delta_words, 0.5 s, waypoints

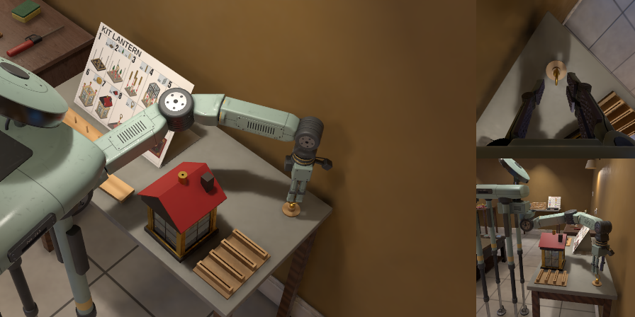R 286 1406 1109, 0 100 0, -3 0 -100, 40. Base. Camera 1504, 6 75 65, 100 -8 0

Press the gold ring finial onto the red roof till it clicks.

R right 2 down 46 near 2 cw 2 close 17 B500500500
